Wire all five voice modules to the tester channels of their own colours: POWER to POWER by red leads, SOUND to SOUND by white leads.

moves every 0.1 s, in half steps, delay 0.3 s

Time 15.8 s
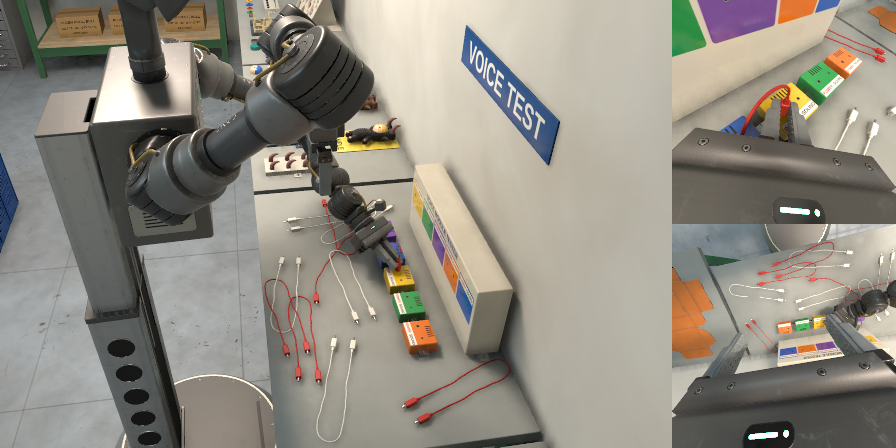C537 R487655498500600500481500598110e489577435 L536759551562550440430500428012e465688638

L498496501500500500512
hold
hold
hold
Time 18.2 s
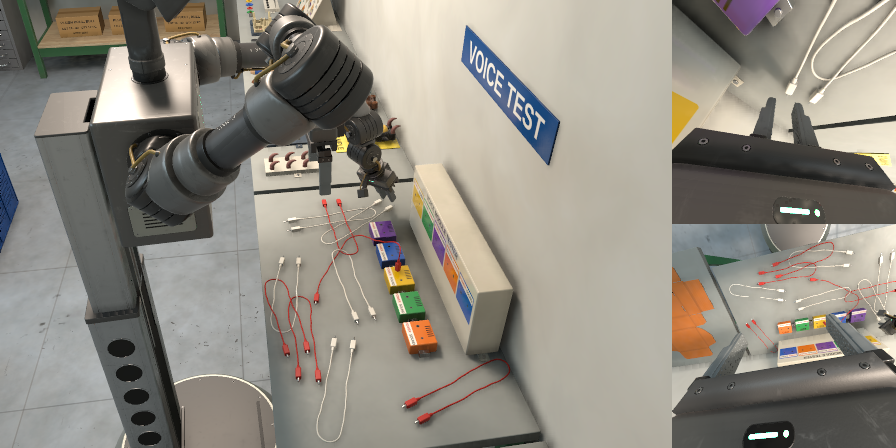C537 R487655498500600500481500598110e489577435 L536759629537588530428507569024e483648635

L500500500501500502500
hold
hold
L500520497500502500500
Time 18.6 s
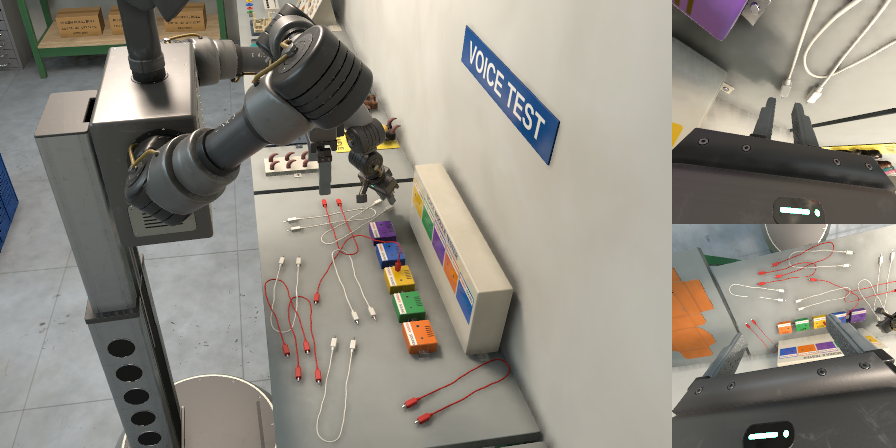C537 R486655498500600500481500598110e489577435 L536761630536587534431501572024e484650632

L502538496
L500544497
L502532499500500500476
L500516500
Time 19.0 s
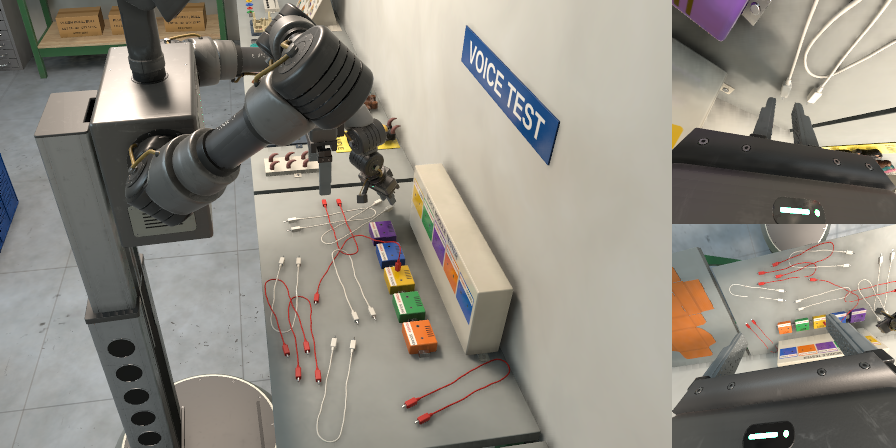C537 R487655498500600500481500598110e489577435 L537762630536587535431500572024e485651631

L499506498
hold
L499496498
L499470491
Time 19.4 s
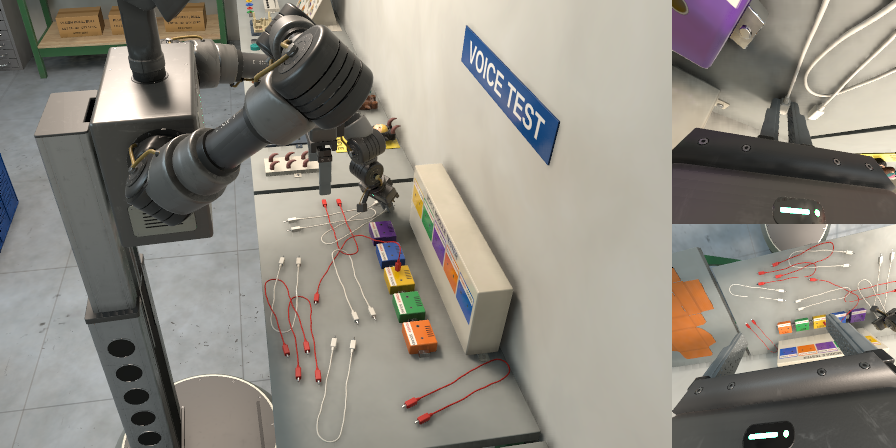C537 R487655498500600500481500598110e489577435 L537769630536587535431500573013e485657628

L497434482498498497500
L495404462487488489500
L494392443476476480500
L495396423464466474500
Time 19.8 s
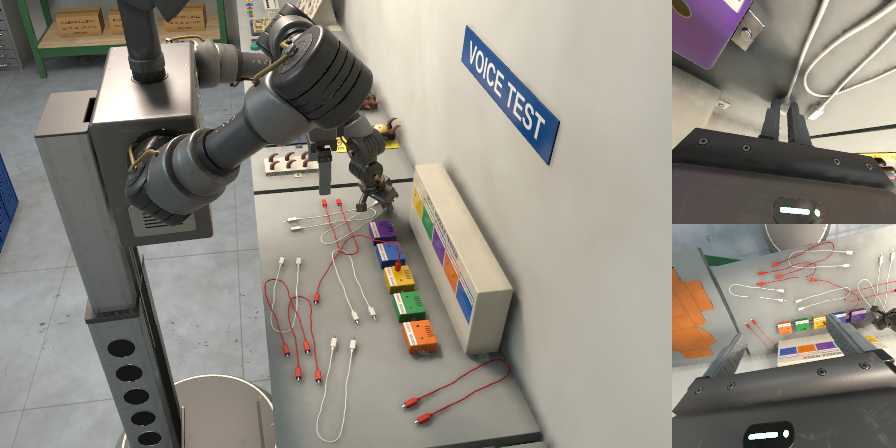C537 R487655498500600500481500598110e489578435 L537767629536587534431500573012e485655629

L495406410456458470500e485462538
L496420397448452468500e480488531
L497432389444450469500e491500519
L499446381439448470500e501512504
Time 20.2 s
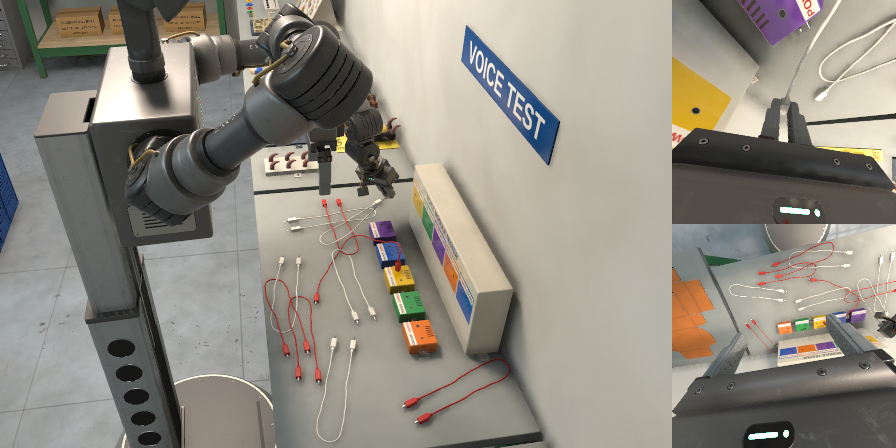C537 R486655498500600500481500598110e489578435 L536748619542586528423517562012e484641635

L500460375436448472500
L499476371430448474500
L501488370424448475500
L504504370419448479500
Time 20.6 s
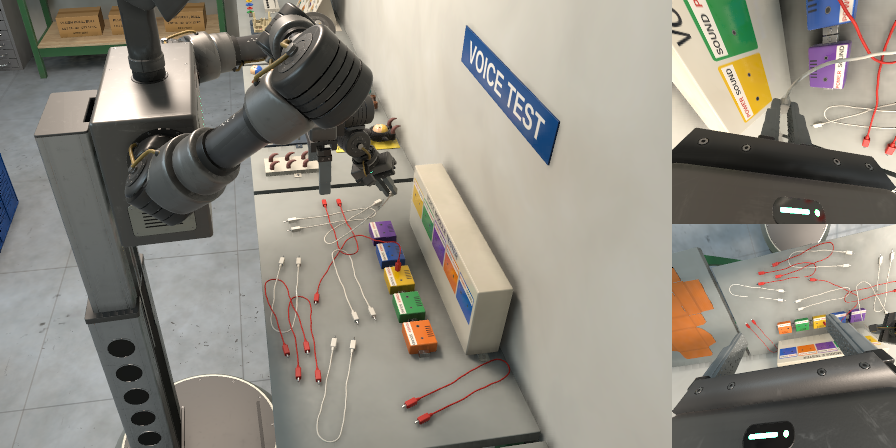C537 R487655498500600500481500598110e489577435 L535733598554584512416551521012e482640639

L506518373418450482500
L505534379416452486500e486606483
L506546388416456488500e479606481
L507560407418460492500e475602476
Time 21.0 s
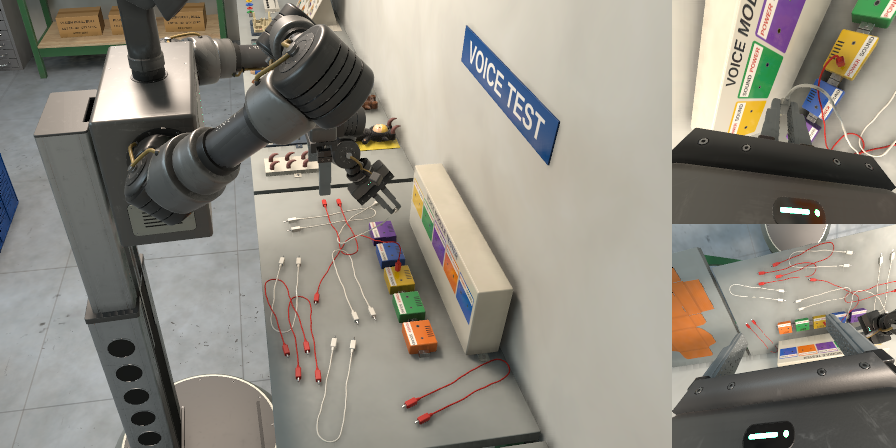C537 R487655498500600500481500598110e489577435 L535731572566575493428559463012e482651635

L508566425422466494500
L506568447437474493500
L505560469455484495500
L502542486476492497500
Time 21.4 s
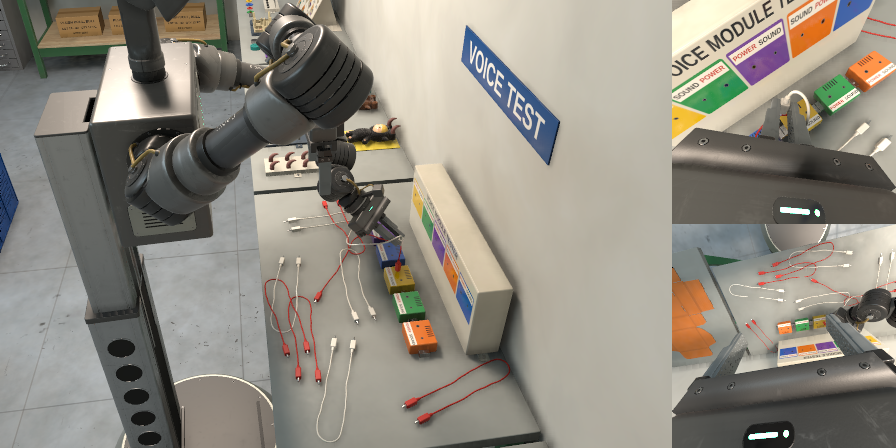C537 R487655498500600500481500598110e489577435 L536739550575562477451529418012e479672631

hold
L499504498499500498500
hold
hold
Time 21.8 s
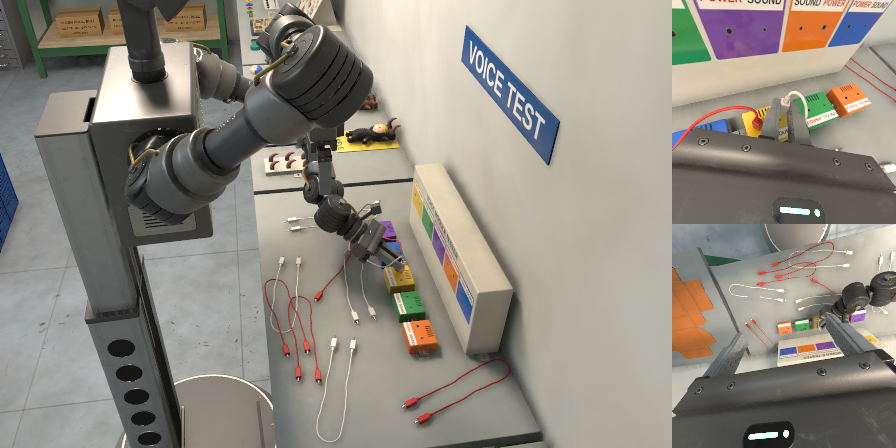C537 R487655498500600500481500598110e489577435 L537751542580551468463500407012e474686624

hold
L501508502
L501514502
L498516501
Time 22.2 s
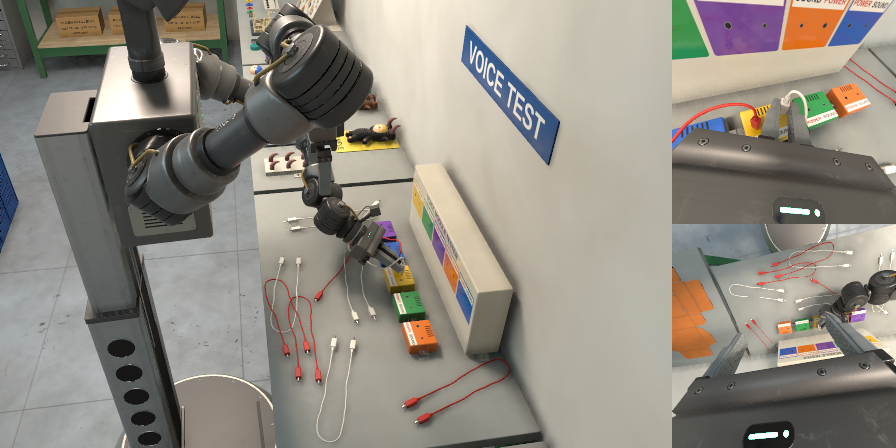C537 R487655498500600500481500598110e489577435 L537751542581550468463500407012e474687624

L498514501
L500514500
L500516500
L500522500
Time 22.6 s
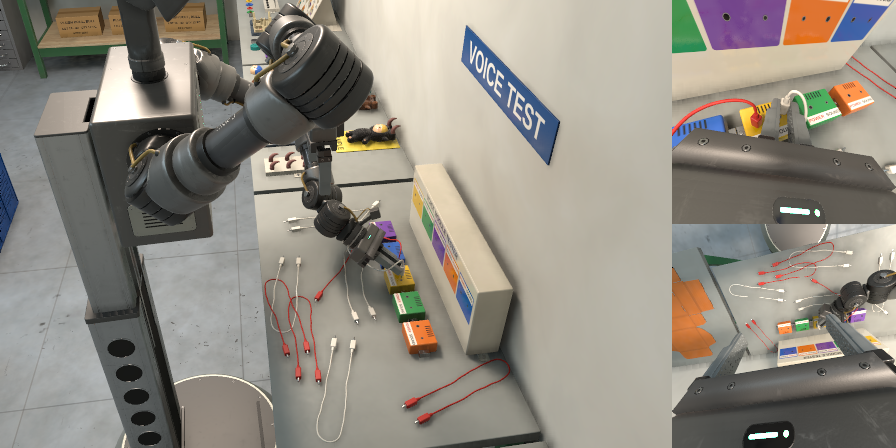C537 R487655498500600500481500598110e489577435 L537754542580550468463500407012e474688623

L498528501
L498534501
L500534500
L500528500
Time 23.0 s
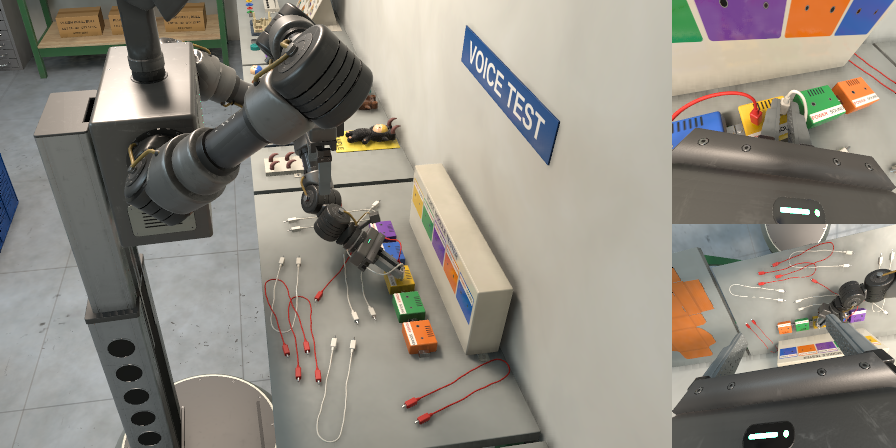C537 R486655498500600500481500598110e489577435 L537756542581550468463500407012e473689622

hold
L500516500
L500506500
L500504500
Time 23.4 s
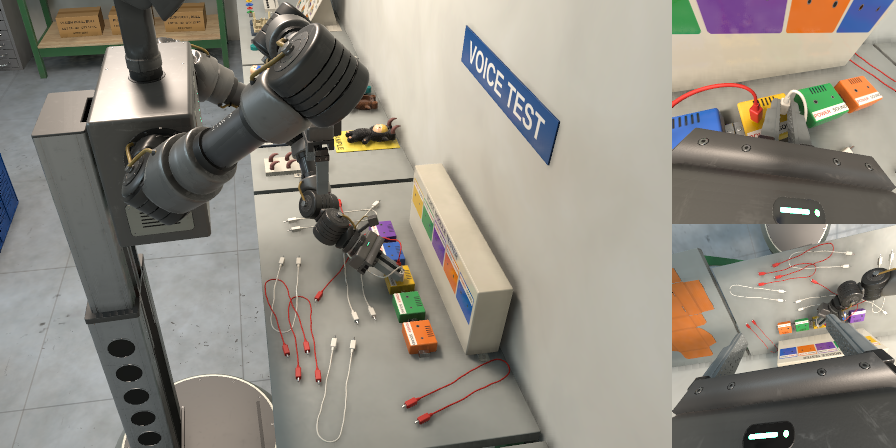C537 R485654498501600500481500598110e489577435 L537759542582548468464500407012e472692621

hold
hold
hold
hold
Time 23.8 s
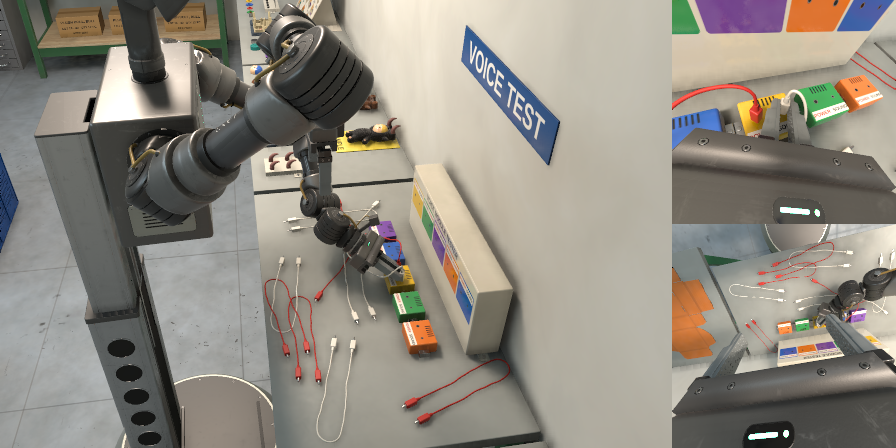C537 R487655498500600500481500598110e489578435 L537759542581549468463500407012e472691621

L500500500
L500498500
hold
hold
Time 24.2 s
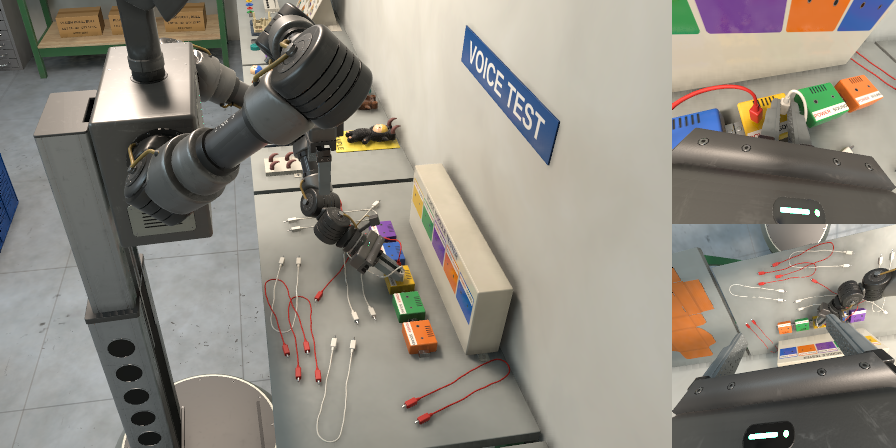C537 R486655498500600500481500598110e489577435 L537759542581549468463500407012e472691621

hold
L498496501
L498496501500500500512
hold
L498498501
hold
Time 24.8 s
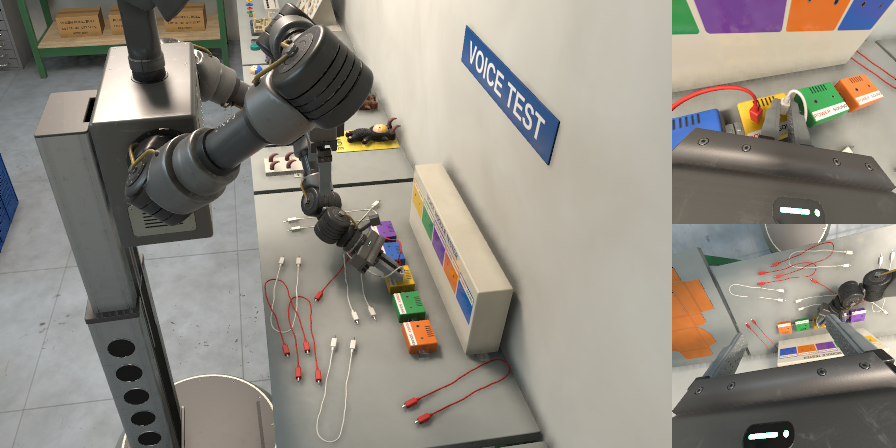C537 R487655498500600500481500598110e489577435 L537759542580550468463500407012e473691622

L485490506
L459470519
L444450539509502506500
L446436555524508513500
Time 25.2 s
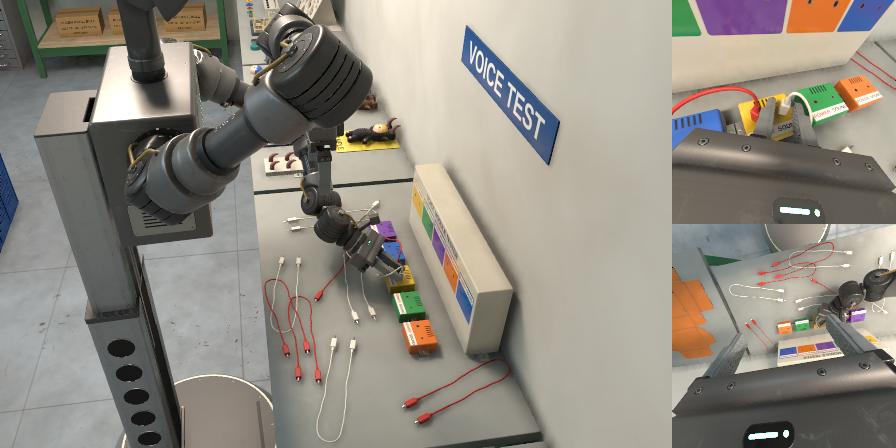C537 R486655498500600500481500598110e489577435 L537758542581550468463500407024e473690622

L457430567534512517500e511410578
L464436577537514521500e513400567
L467444585538514522500e511404554
L467452595539516524500e511404539
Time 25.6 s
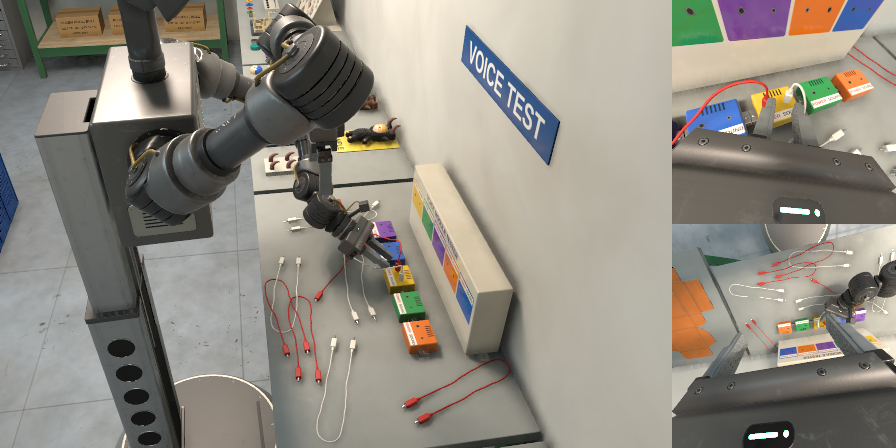C537 R487655498500600500481500598110e489577435 L529750549578555470461504408024e472684632

L464458611541518527500e510396532
L461466628544520530500
L459478637546520534500
L458492638545522536500
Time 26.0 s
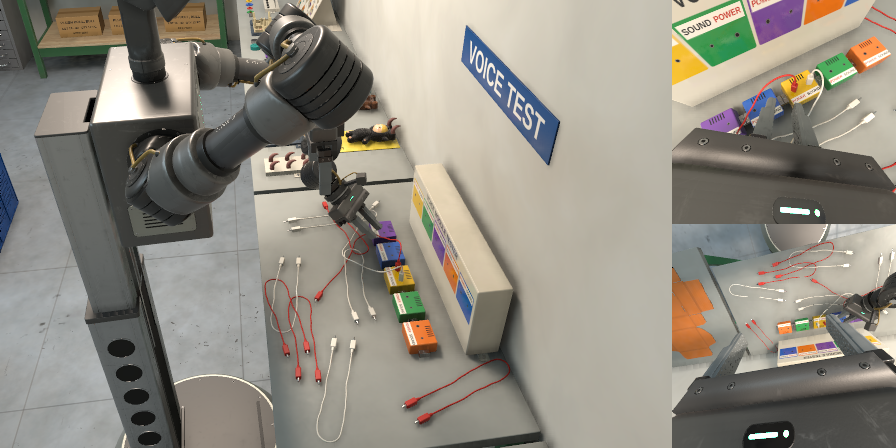C537 R487655498500600500481500598110e489577435 L522739562568570477452519414024e474665644

L459506637541524537500
L462518633539526538500e477458533
L462534633538528539500e480474524
L461546625536528541500e490490514
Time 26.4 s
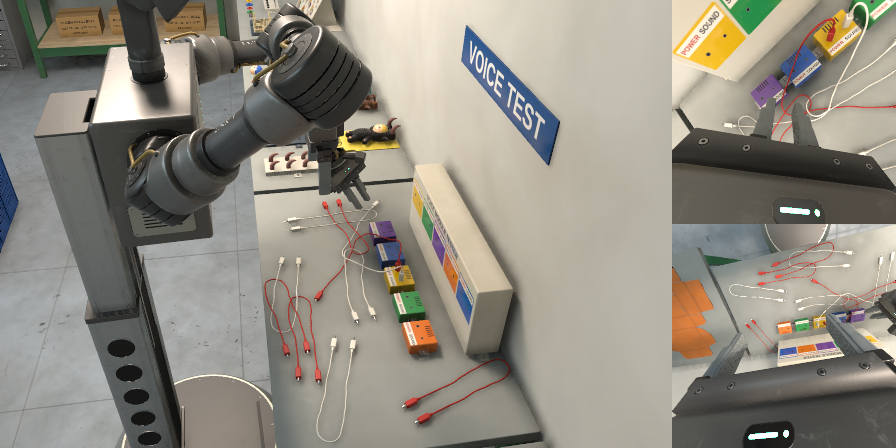C537 R486655498500600500481500598110e489578435 L513734590548588493434531432024e473647651

L463560621534528542500e498508504
L467572609530528542500e509522489
L471582594527528542500
L479582574523524535500
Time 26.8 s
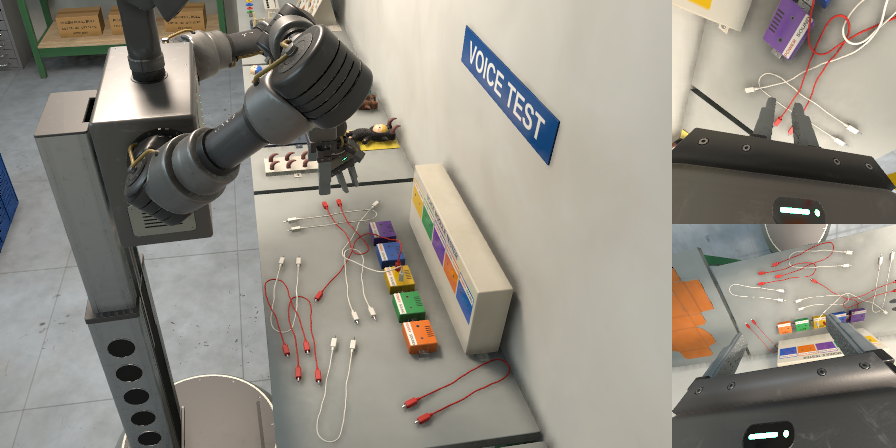C537 R486655498500600500481500598110e489578435 L506739615524597510415526454024e468642657

L484574550518520529500
L491554529511512519500
L495528511
L500508503501502502500
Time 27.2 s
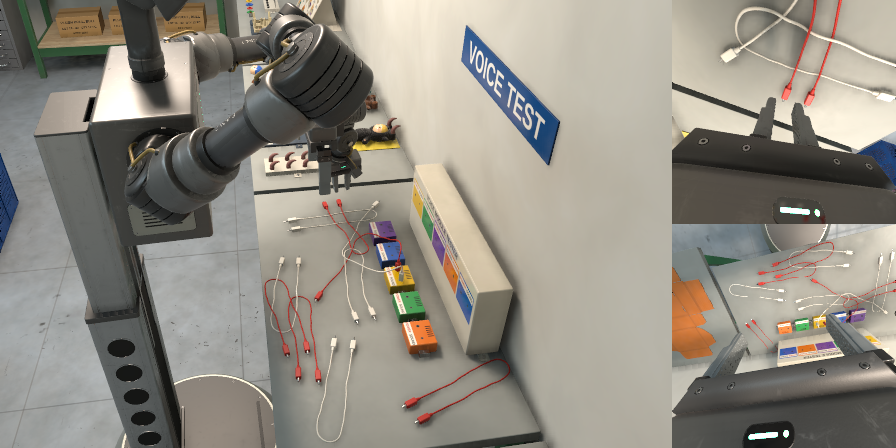C537 R487655498500600500481500598110e489577435 L500755634501597526404508474024e471648653

hold
L500498500500500500500
L500502500
L500516497
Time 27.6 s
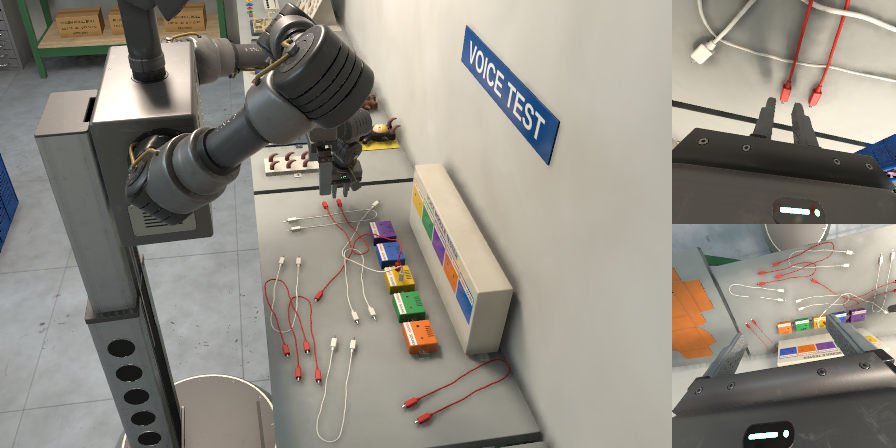C537 R487655498500600500481500598110e489577435 L499762638494595530402500480024e474653649

L501534494
L499538496503502500500
L500532500
L500520500500500500500
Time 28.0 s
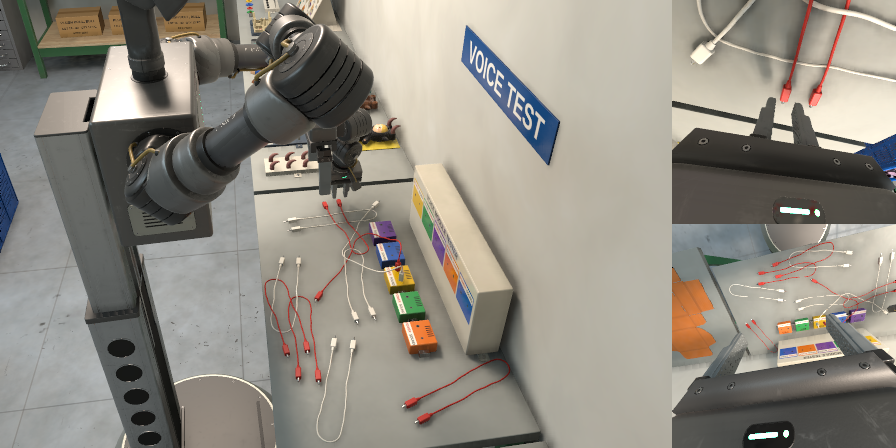C537 R487655498500600500481500598110e489577435 L499763638494595530402500480024e474654648

Le495512503
hold
L498500501500500500476
L500500500
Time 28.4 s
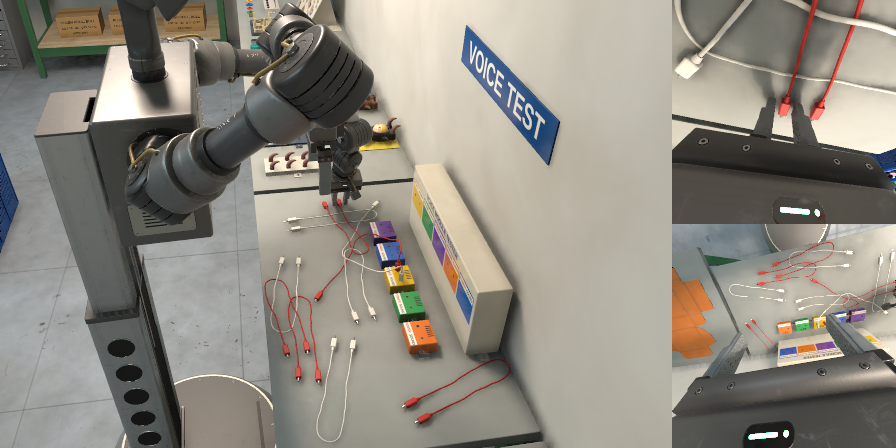C537 R487655498500600500481500598110e489577435 L499769638494595531402500481024e475659646

hold
hold
hold
hold
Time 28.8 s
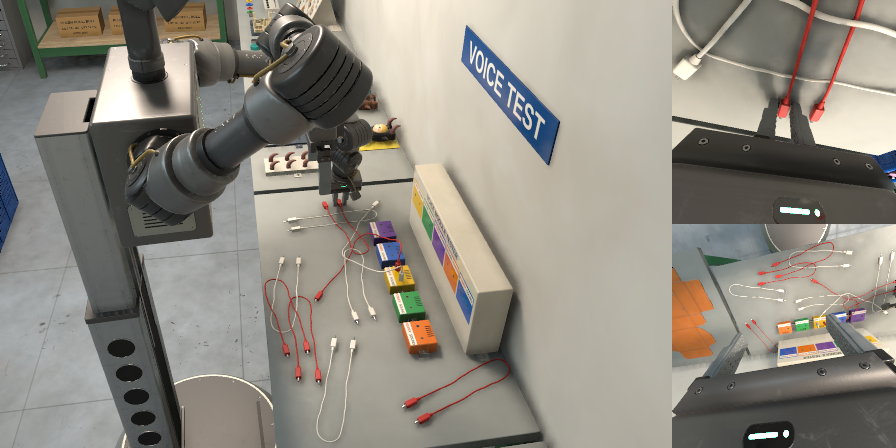C537 R486655498500600500481500598110e489577435 L499769638494595531402500480012e474660646

L503464493498500497500
L508430484495496489500
L521408463481482467500
L527412442467466443500
L533426425452458429500
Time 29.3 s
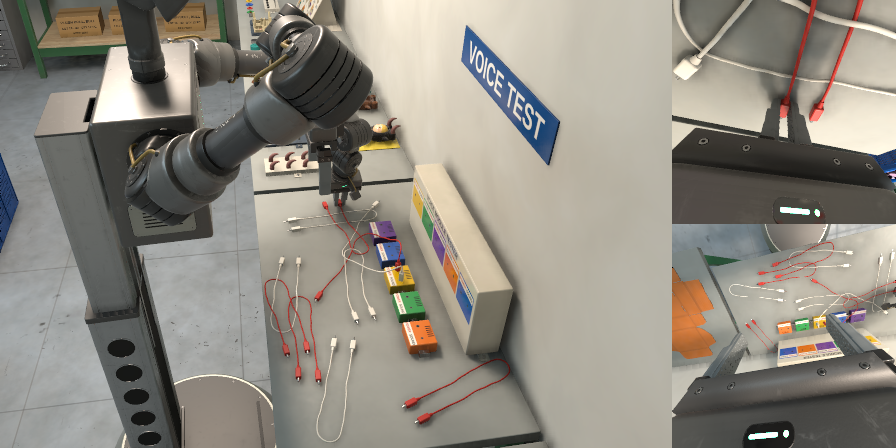C537 R487655498500600500481500598110e489577435 L499768637494595531402500480012e474658647

L537444420444456427500
L542464421437460432500
L549474424435462436500
L555486432433466440500e405582538
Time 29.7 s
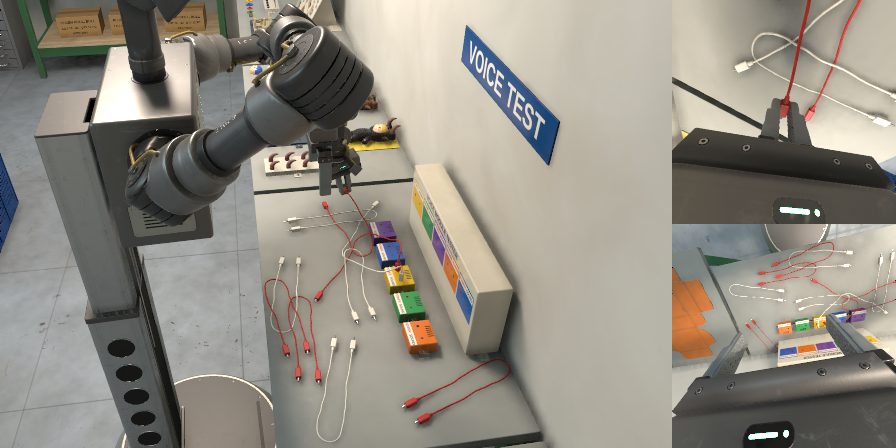C537 R487655498500600500481500598110e489578435 L503752629516597517409521465012e463649662

L558494437431470444500
L563504448430474446500
L566514455427476449500
L561526469433482454500
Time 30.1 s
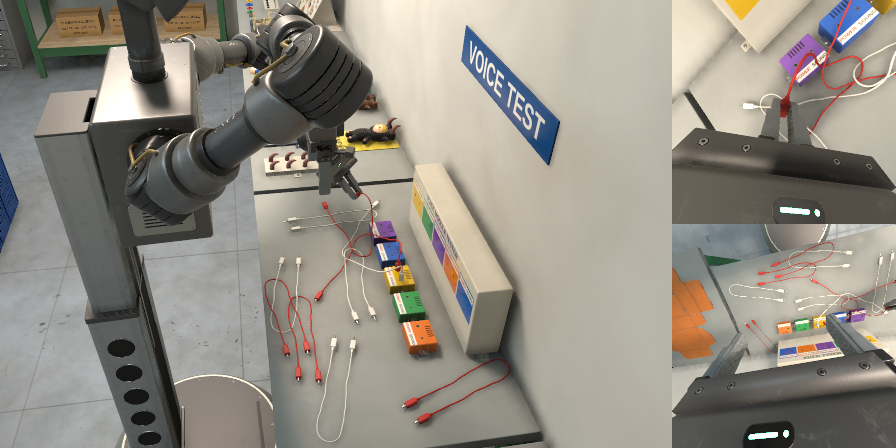C537 R486655498500600500481500598110e489577435 L512746613556582489436534431012e444661673

L547538479449490465500
L526536489469494478500
hold
hold
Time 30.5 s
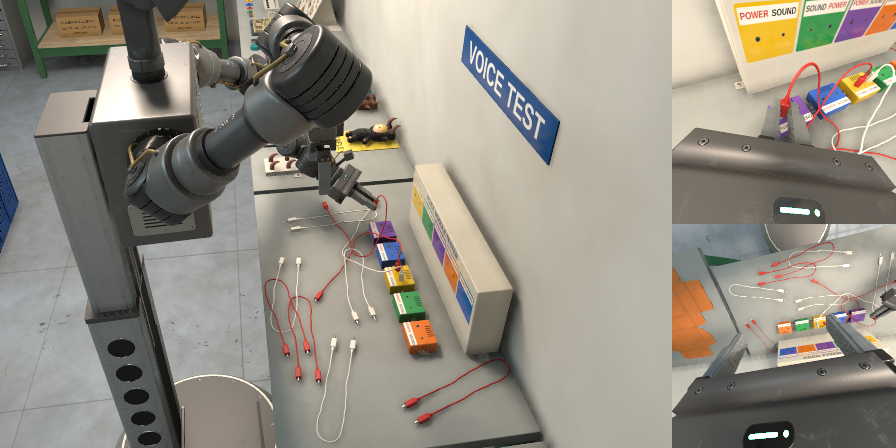C537 R486655498500600500481500598110e489577435 L526747602584544468461509409012e437682668

L498502501
hold
L500504500
L500510497
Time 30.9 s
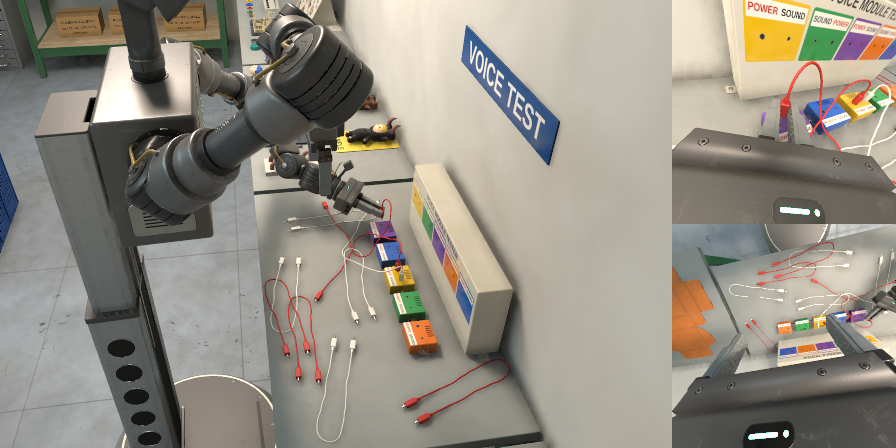C537 R487655498500600500481500598110e489577435 L529752601589531465463500407012e437691662

L499516496
L499518498
L500516500
L500516500
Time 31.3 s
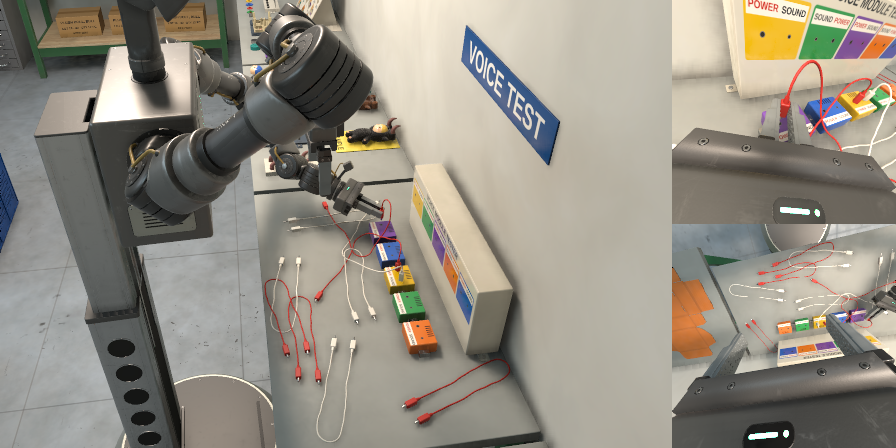C537 R487655498500600500481500598110e489577435 L529753601589531465463500407012e437691662

L500516500
L500520500
L497526500
L497532500
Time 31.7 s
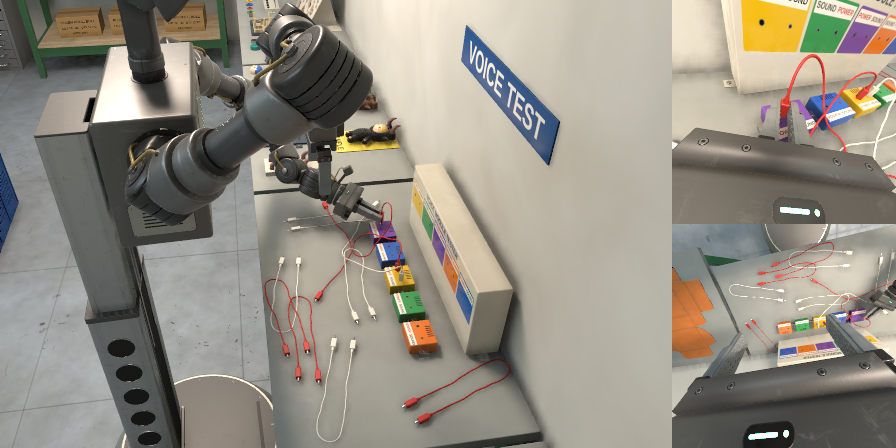C537 R487655498500600500481500598110e489577435 L529756601589531465463500407012e437693660

L499540498
hold
hold
L497516500
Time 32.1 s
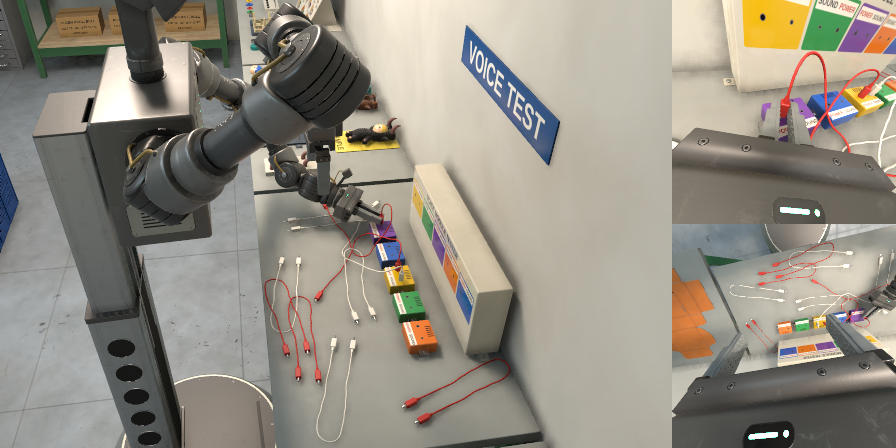C537 R486654498500600500481500598110e489577435 L529758601589528465464500407012e436696658

L497502500e507484510
L499498498502502506500
hold
hold
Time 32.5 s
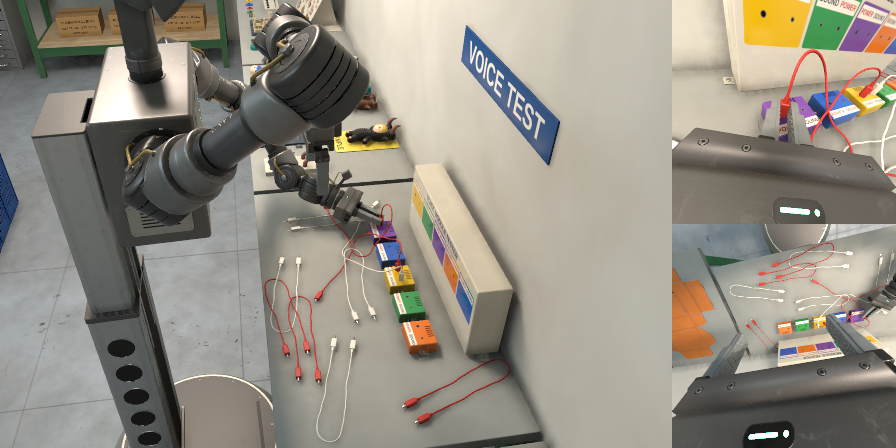C537 R486655498500600500481500598110e489578435 L529758601590528465464500407012e436696658

hold
hold
L497498500500500500512
hold
